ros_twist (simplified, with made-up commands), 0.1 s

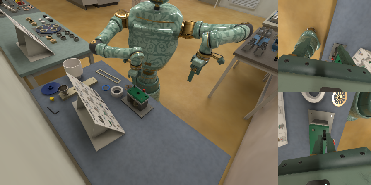R 426 -40 177, 0 0 -100, -98 19 0, 12. L 435 300 328, 0 0 -100, 86 -51 0, 81. Base. Camera 1089 104 792, -68 -11 -73, -23 97 7

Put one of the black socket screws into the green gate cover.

right_twist: {linear: {x: 0.002, y: -0.004, z: -0.043}, angular: {x: 0.00, y: 0.00, z: 0.00}}
right_gripper: {position: 0.000}
left_twist: {linear: {x: 0.000, y: 0.000, z: 0.000}, angular: {x: 0.00, y: 0.00, z: 0.00}}
left_gripper: {position: 0.081}
cmd_vel: {linear: {x: 0.000, y: 0.000}, angular: {z: 0.00}}
